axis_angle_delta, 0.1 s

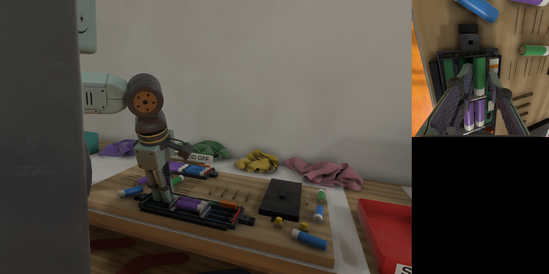R 648 31 54, 37 -3 -93, 92 -8 37, 23. Base. Camera 66 -214 316, 95 25 -20, 26 -96 5

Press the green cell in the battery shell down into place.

position: 0.0 0.0 0.0; gripper: 3.2
base: 0.0 0.0 0.0
